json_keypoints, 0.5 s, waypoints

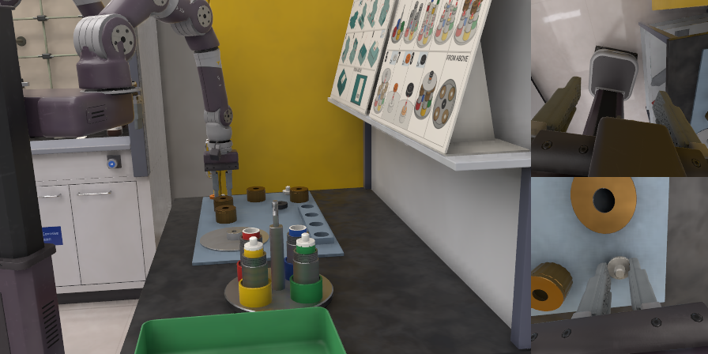R 408 -300 34, -1 0 -100, -39 92 0, 25. L 414 4 231, 0 0 -100, 0 -100 0, 94. Base. Camera -1024 -873 442, 93 29 -23, 29 -96 -4
{"right": {"points": [408.9, -300.5, 154.0, 417.1, -321.2, 34.0, 399.4, -279.3, 34.1]}, "left": {"points": [413.9, 3.6, 351.2, 413.7, -53.2, 231.0, 413.7, 60.8, 231.3]}, "base": [0.0, 0.0, 0.000]}

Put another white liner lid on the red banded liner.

{"right": {"points": [408.7, -300.5, 154.0, 412.0, -309.6, 33.9, 404.0, -290.7, 34.0]}, "left": {"points": [413.7, 3.8, 351.1, 413.5, -52.9, 231.0, 413.5, 61.1, 231.2]}, "base": [-0.1, 0.0, 0.000]}
